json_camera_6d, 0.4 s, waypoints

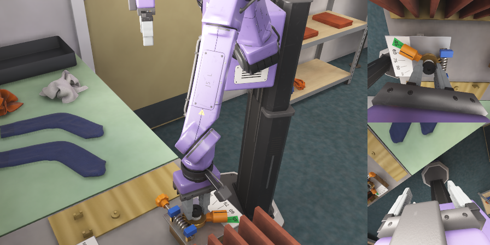R -111 -263 1028, 0 81 58, -18 -57 80, 94. L 28 207 818, 0 81 58, -91 24 -34, 30. Base. Camera 749, 0 -81 -58
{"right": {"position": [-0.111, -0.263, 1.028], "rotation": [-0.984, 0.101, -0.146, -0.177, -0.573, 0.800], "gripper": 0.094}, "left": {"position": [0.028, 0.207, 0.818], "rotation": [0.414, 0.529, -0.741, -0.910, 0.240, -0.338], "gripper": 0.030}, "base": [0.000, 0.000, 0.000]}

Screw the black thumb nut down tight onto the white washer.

{"right": {"position": [-0.111, -0.263, 1.028], "rotation": [-0.984, 0.101, -0.146, -0.177, -0.573, 0.800], "gripper": 0.094}, "left": {"position": [0.028, 0.208, 0.817], "rotation": [0.394, 0.534, -0.748, -0.919, 0.228, -0.321], "gripper": 0.040}, "base": [0.000, 0.000, 0.000]}
